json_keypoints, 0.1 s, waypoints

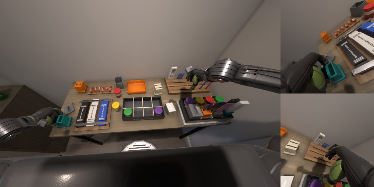R 426 -317 201, 0 0 -100, 97 -25 0, 57, tips 15 11 125, 24 83 126, 6 83 126, -10 40 66, -22 39 59. L 309 475 71, 0 0 -100, -100 -8 0, 45, tips 15 -16 124, 24 -76 125, 6 -76 125, -10 -40 63, -21 -39 57. Base. Head -3 56. Camera 92 -3 621, 56 -3 -83, -6 -100 0
{"right": {"points": [426.1, -317.0, 321.3, 389.0, -307.6, 201.3, 463.6, -327.1, 201.4], "thumb": [15.2, 10.7, 124.6], "index": [23.8, 82.8, 125.5], "middle": [6.2, 82.8, 125.6], "ring": [-10.0, 40.2, 65.8], "little": [-21.7, 38.8, 59.2]}, "left": {"points": [309.1, 474.8, 190.7, 276.6, 472.7, 70.7, 341.2, 477.7, 70.7], "thumb": [15.2, -15.9, 124.4], "index": [23.6, -75.7, 125.3], "middle": [6.1, -75.8, 125.3], "ring": [-9.7, -39.7, 63.2], "little": [-20.8, -39.0, 57.0]}, "base": [0.0, 0.0, 0.000], "head": [-0.060, 0.973]}

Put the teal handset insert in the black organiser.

{"right": {"points": [425.7, -317.5, 321.4, 388.7, -308.1, 201.3, 463.2, -327.5, 201.5], "thumb": [15.4, 10.8, 124.6], "index": [23.8, 83.4, 125.5], "ring": [-10.1, 40.1, 65.6], "little": [-20.9, 39.5, 59.4]}, "left": {"points": [309.4, 473.8, 237.0, 285.3, 471.3, 116.9, 335.3, 475.2, 117.2], "thumb": [17.1, -38.7, 120.4], "index": [22.5, -63.7, 123.4], "middle": [6.0, -63.9, 122.4], "ring": [-9.6, -39.6, 59.2], "little": [-20.0, -39.0, 54.6]}, "base": [-0.3, -0.3, 0.000], "head": [-0.061, 0.961]}
